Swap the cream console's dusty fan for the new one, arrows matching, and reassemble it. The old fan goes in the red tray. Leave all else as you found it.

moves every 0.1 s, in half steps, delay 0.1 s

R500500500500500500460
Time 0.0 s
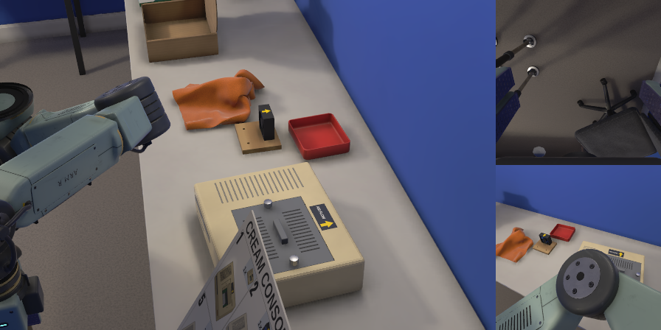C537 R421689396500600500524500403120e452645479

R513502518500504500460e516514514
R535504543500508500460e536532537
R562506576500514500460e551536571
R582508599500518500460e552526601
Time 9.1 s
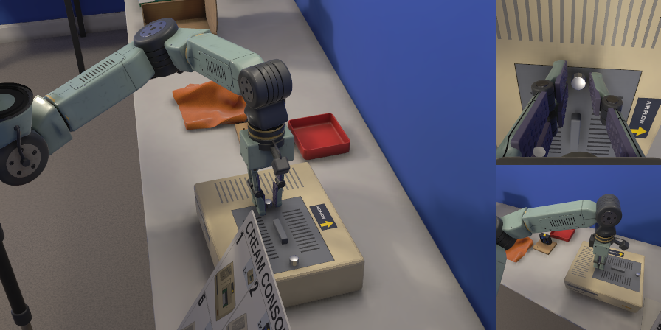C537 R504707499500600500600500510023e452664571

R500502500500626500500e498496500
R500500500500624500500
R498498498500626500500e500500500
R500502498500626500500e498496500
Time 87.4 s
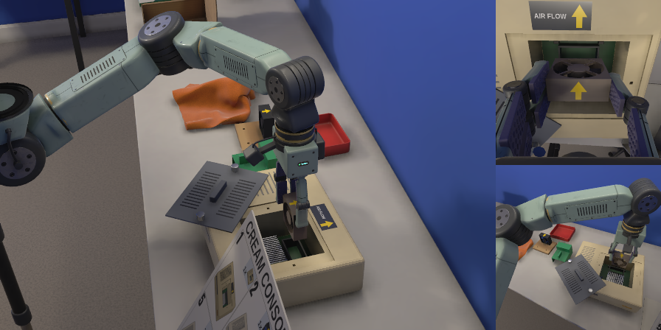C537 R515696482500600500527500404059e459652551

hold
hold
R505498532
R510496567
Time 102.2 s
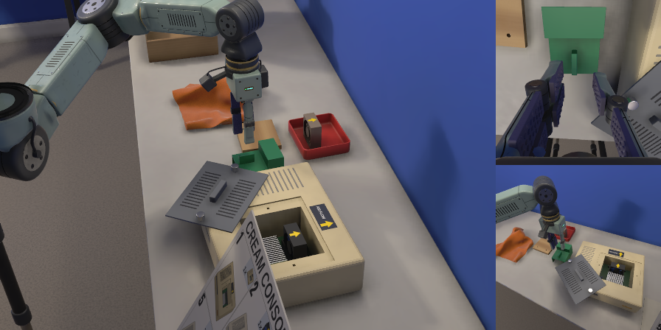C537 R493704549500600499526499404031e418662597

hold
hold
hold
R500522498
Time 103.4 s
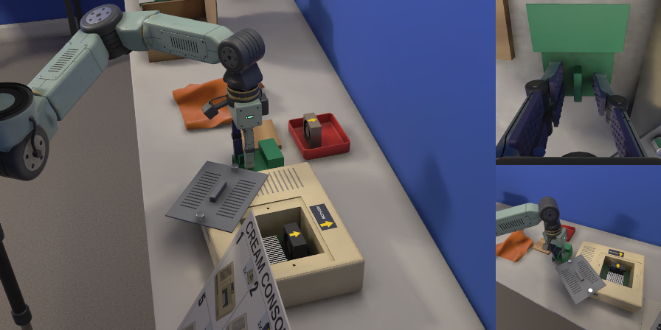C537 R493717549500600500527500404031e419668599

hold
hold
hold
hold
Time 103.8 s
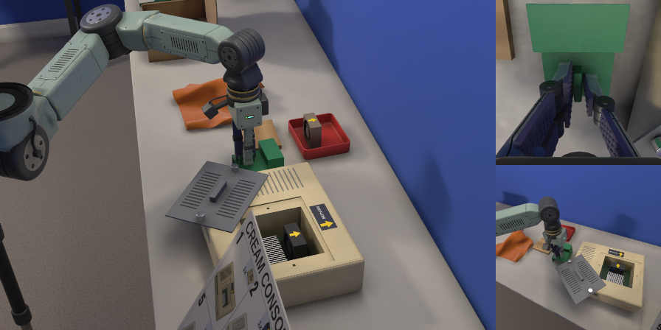C537 R493718549500600500527500404008e419668599

hold
hold
R500496500
R500476500
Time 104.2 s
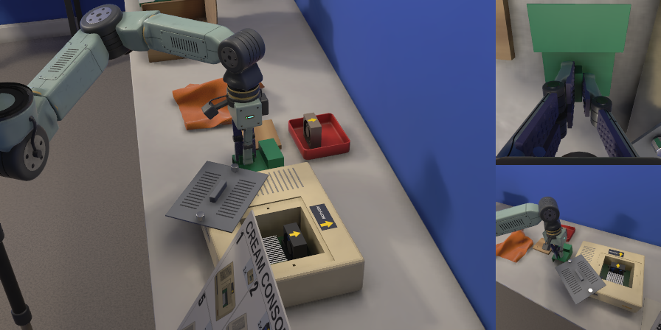C537 R493717549500600500527500404007e419668599

R500454500
R500450500
R500458500
R500478500
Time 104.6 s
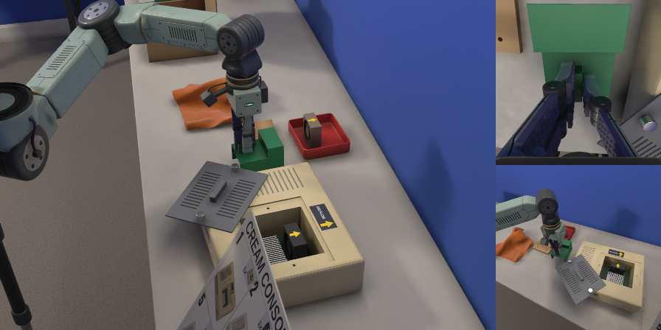C537 R493709549500600500527500404007e419664598

hold
R500500500
hold
R500494500
R500466500
R500434500
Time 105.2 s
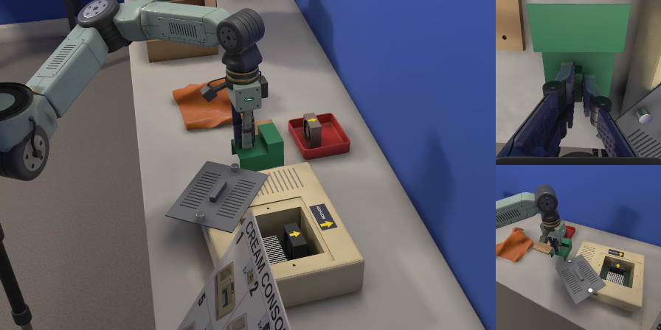C537 R493707549500600500527500404007e419662597

R500410500
R501406492
R507426452
R513458409e548458454
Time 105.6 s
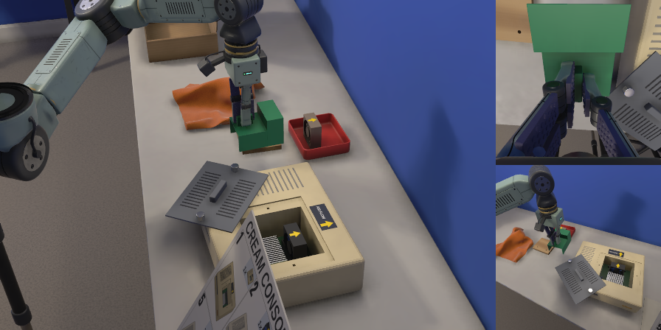C537 R493689547500600500527500404007e421654593

R518482376
R519494368
R518500364
R518500362
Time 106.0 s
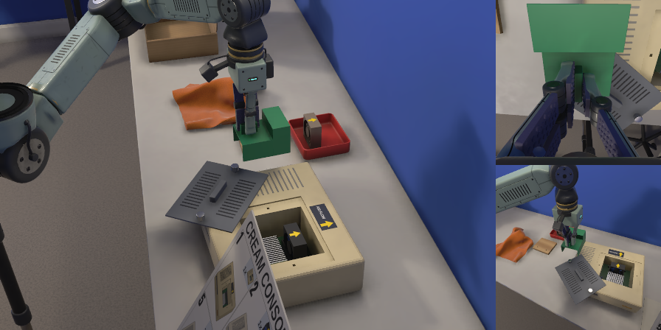C537 R496685522499600500526501404007e435648580

R517500360
R518500362e574498414
R519504360e577512406
R519516372
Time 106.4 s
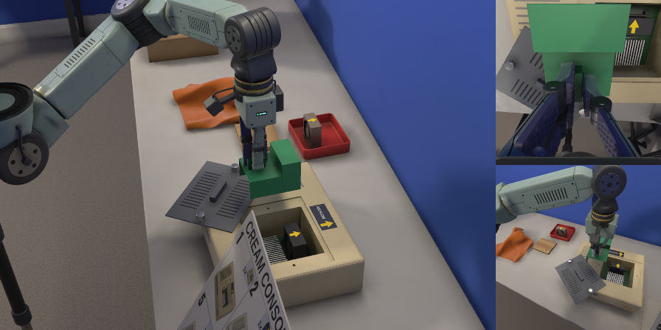C537 R500685493499600500527501404007e451647561

R512548415
R505578463
R501578496
R502560502
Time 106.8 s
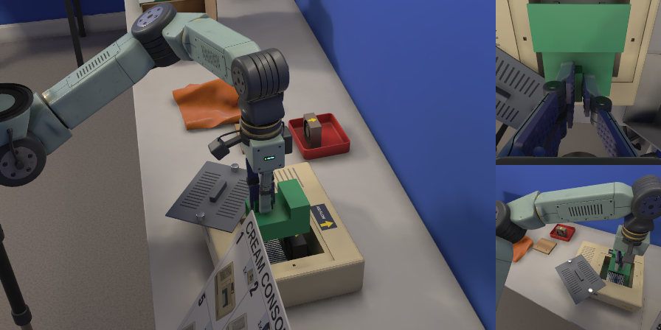C537 R501696478500600500527500404007e457652555

R500542502
R500532502
R500520502
hold
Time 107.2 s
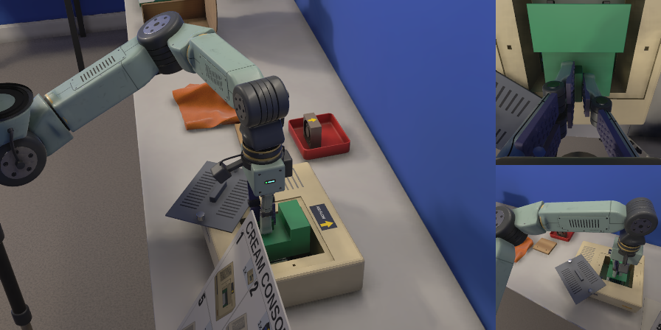C537 R502704479500600500527500404007e458655557

hold
hold
R500502500500502500500
R500504500
R500510500
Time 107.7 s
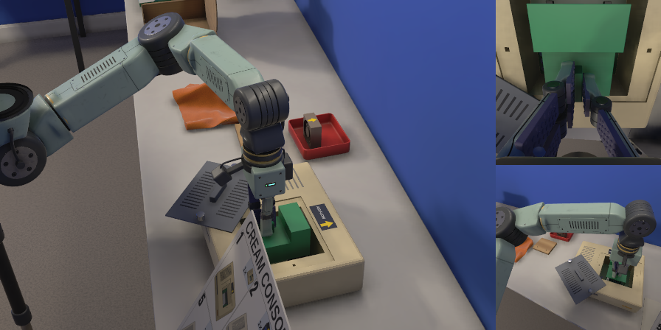C537 R502705479500600500526500403007e458656557

R500512500
hold
hold
hold
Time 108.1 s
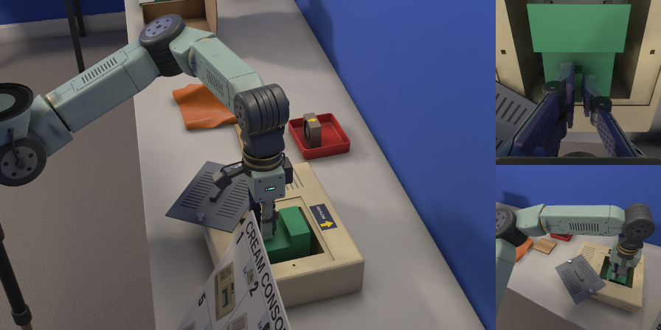C537 R502707479500600500526500403007e458656557

R498512502
R498522502
R500524500
R500518500
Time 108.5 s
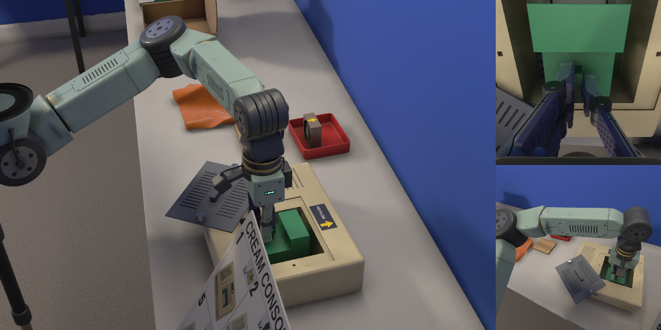C537 R501710479500600500526500403007e458658558

R500514500
R500512500
hold
R500502500
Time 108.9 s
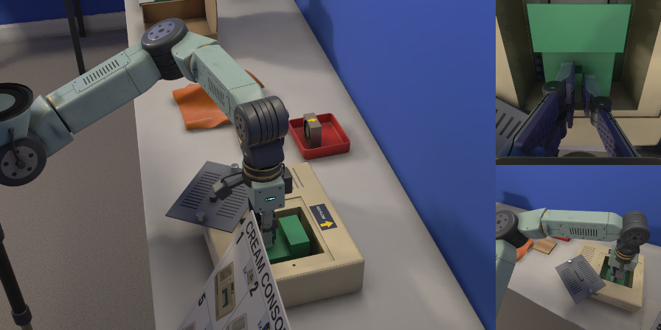C537 R501713479500600500526500403007e458659558

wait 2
R500506500
R500510500
R500512500
R500508500
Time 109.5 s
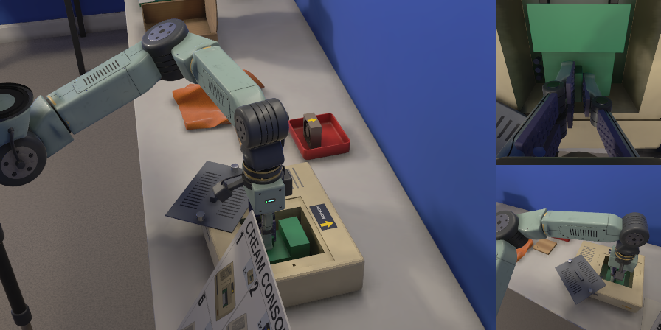C537 R501714479500600500526500403007e459660558

hold
R500502500
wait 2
R500502500500498500524
hold
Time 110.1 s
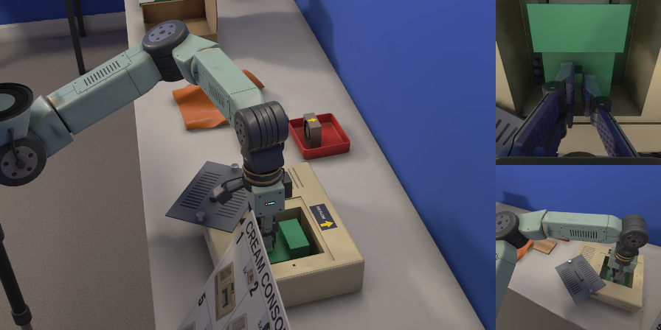C537 R501715479500600500526500403007e459660558

hold
hold
hold
hold
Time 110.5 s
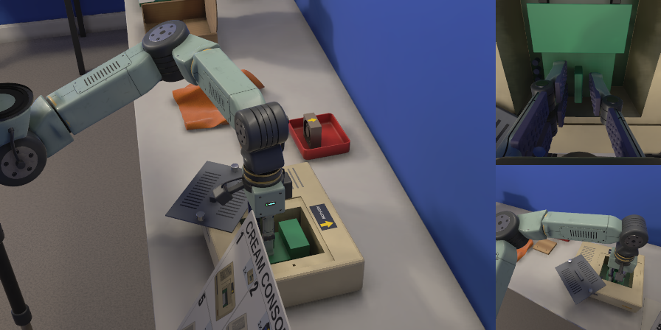C537 R501715479500600500527500404031e459660558

hold
hold
R500482500
R500460500
R500440500
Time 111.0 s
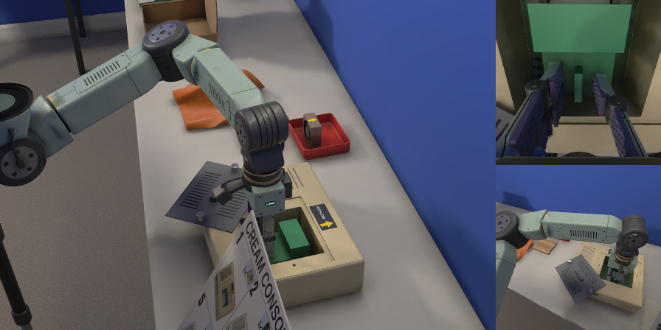C537 R501713479500600500527500404031e458658558

R495432505500494500500
R463440534500462500500
R425458568500424500500e444474571
R400474590500398500500e421480597
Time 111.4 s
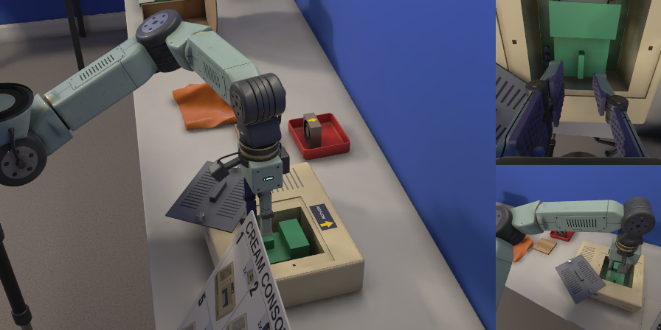C537 R497700483500600500542500409031e452652564

R399486592500394502500e415490596
R420496571500418502500e434504573
R446498546500444502500e454506547
R473500524501470504500
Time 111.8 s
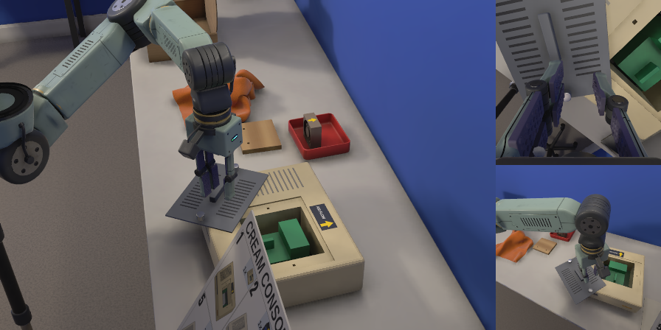C537 R479697499501600500588499453031e437651580

hold
hold
hold
R511504531
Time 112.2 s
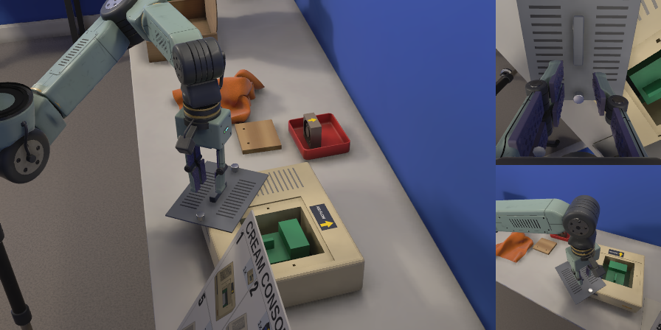C537 R477697501500600500592500461031e436651581

R520510556
R519524548
R509536517
R502538500
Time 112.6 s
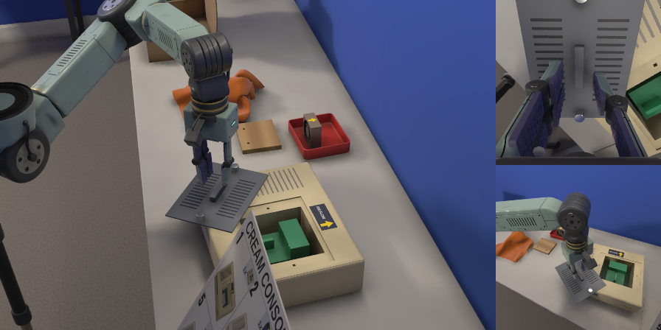C537 R480701509499600500592500461031e434655586

R498532500
R498518500
hold
hold
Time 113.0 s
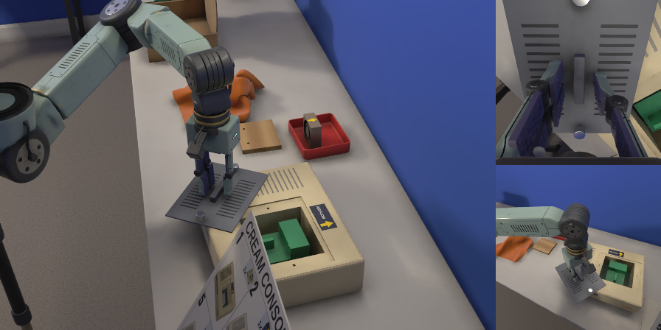C537 R480706509500600500592500461031e434657586

R500500500500500500475
hold
hold
hold
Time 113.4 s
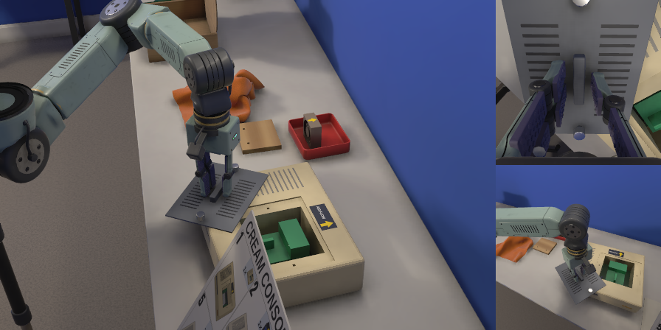C537 R480706509500600500592500461019e434657586

hold
hold
hold
hold
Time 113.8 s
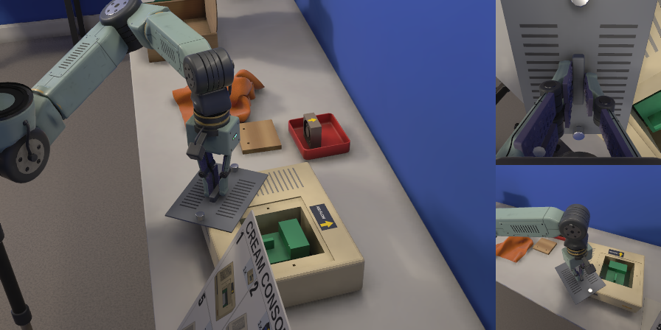C537 R480706509500600500592500461011e434657586

hold
R500494500
R500486500
R500476500
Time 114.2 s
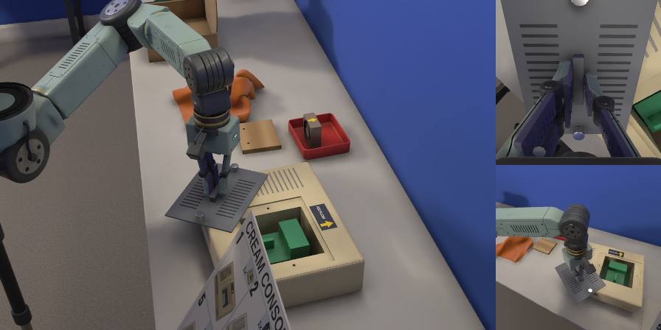C537 R480706509500600500592500461011e434657586

R500472500
R502480500
R500490500
R500498500
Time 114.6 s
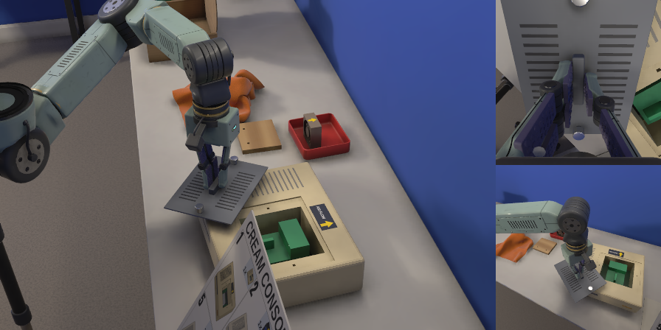C537 R480701509500600500592500461011e434655585

hold
R502500498500498500500
R512498488500492500500
R525496476500484500500
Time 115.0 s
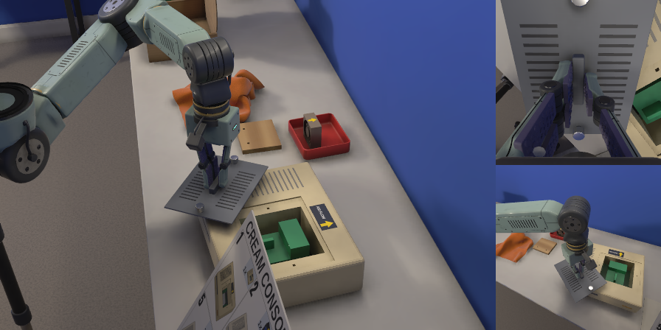C537 R481701508500600500593500464011e434655585

R530496469500480500500
R531498467500480500500
R532498469500478498500
R534498469500478498500
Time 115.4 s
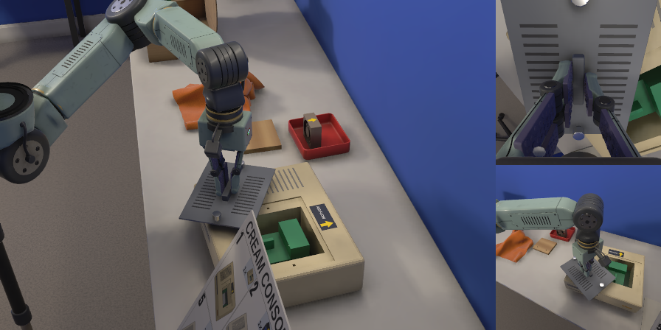C537 R487700502499600500597501478011e440652578

R532498469500480498500
R531498467500480500500e532506469
R531500467500478500500e538522470
R532500469500478500500e536518468
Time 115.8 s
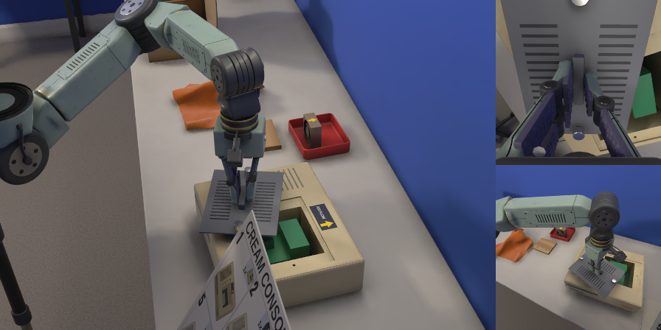C537 R494700495499600500600501493011e447653571

R534498469500480498500
R532498469500480498500
R531500467500478498500
R532500469500478500500
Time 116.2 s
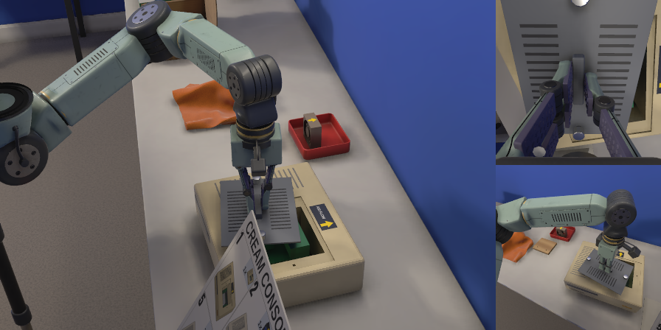C537 R500700488499600500600501509011e452653564

R532498469500480500500
R532498469500480498500
R528510472500482498500
R523520478500486498500
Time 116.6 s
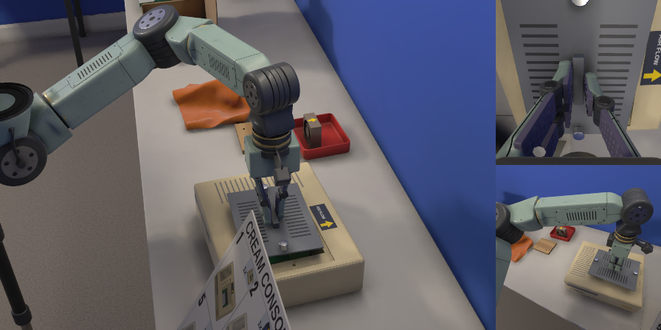C537 R507701482499600500597501523011e457652556

R512524488500492500500
R503518495
R500510500
hold
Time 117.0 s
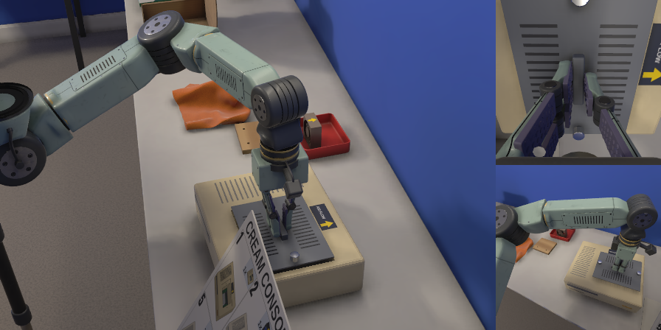C537 R508705480499600500597501526011e458654555

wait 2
R498502500
R498502500500500498500
R500502500
R500502500
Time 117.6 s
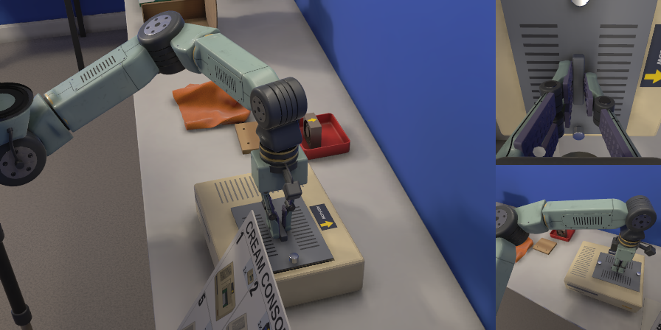C537 R508705481500600500597500526011e458654555

hold
R500502500
R502500500
R502500498498500498500
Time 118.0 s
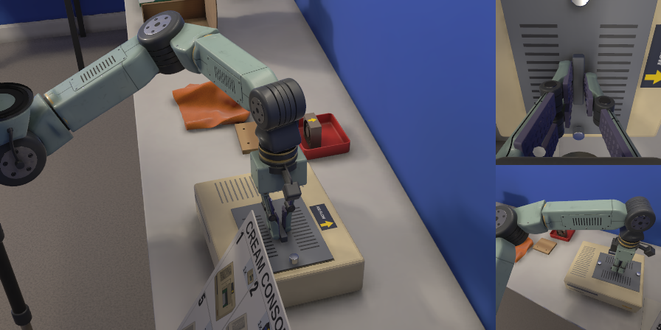C537 R508706481500600500597500526011e458654555

hold
R500500500
R498500502
R496502503
